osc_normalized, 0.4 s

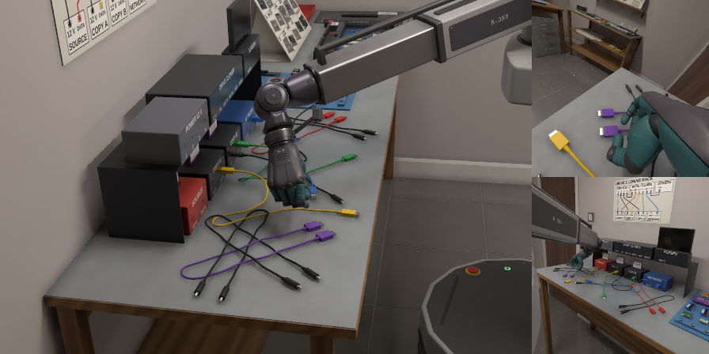R 453 588 47, -28 -14 -95, -33 94 -4, 5, tips 17 31 103, 18 65 105, 6 36 87, -8 31 78, -18 32 70. Base. Camera -21 1781 777, 38 -80 -46, -91 -41 -4

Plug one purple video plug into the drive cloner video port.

[-0.014, 0.011, -0.112, 0.001, -0.007, 0.082, 0.91, 0.000, 0.000, 0.000, 0.000, 0.000, 0.000, 0.000, 0.000, 0.000, 0.000, 0.000, 0.000, 0.000, 0.000, 0.000, 0.000, 0.000, 0.000]
